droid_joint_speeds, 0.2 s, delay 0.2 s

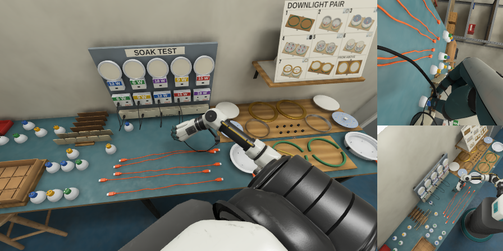R joints -3 42 108 90 -57 -122, 461 -263 120, 79 20 -58, -24 97 1, 0, tips 15 38 124, 16 59 126, 7 45 62, -10 43 56, -22 42 51. Torso joints 438. Base. Head -36 50. Camera 53 -51 717, 52 -38 -77, -59 -81 0

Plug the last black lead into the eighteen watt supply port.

[-0.15, 0.24, -0.23, -0.03, 0.65, 0.25, 1.00, -0.005, -0.025, 0.010, -0.005, 0.025, 0.010, 0.000, 0.000, 0.000, 0.000, 0.000, 0.000, 0.000, 0.000, 0.000, 0.000, 0.000, 0.000, 0.00, 0.00, 0.00]
